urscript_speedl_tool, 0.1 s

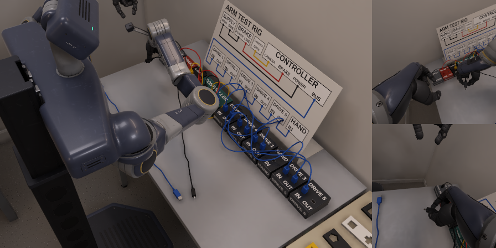R -137 941 1186, -25 97 -1, 12 4 99, 1, tips 15 36 123, 16 57 124, 7 45 63, -10 43 56, -22 42 51. L -215 806 1285, 18 94 -29, -85 0 -53, 15, tips 15 -26 124, 16 -68 125, 6 -44 74, -10 -40 66, -21 -39 59. Base. Camera 1117, 0 74 67, 100 0 0

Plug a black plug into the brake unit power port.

speedl(in_tool([-0.095, 0.090, -0.048, -0.04, -0.42, -0.54]), a=5) # right
rq_move(255) # right
set_thumb([0.000, 0.000, 0.000]) # right
set_index([0.000, 0.000, 0.000]) # right
set_middle([0.000, 0.000, 0.000]) # right
set_ring([0.000, 0.000, 0.000]) # right
set_little([0.000, 0.000, 0.000]) # right
speedl(in_tool([0.000, 0.000, 0.000, 0.00, 0.00, 0.00]), a=5) # left
rq_move(217) # left
set_thumb([0.000, 0.000, 0.000]) # left
set_index([0.000, 0.000, 0.000]) # left
set_middle([0.000, 0.000, 0.000]) # left
set_ring([0.000, 0.000, 0.000]) # left
set_little([0.000, 0.000, 0.000]) # left
set_base([0.000, 0.000, 0.00])
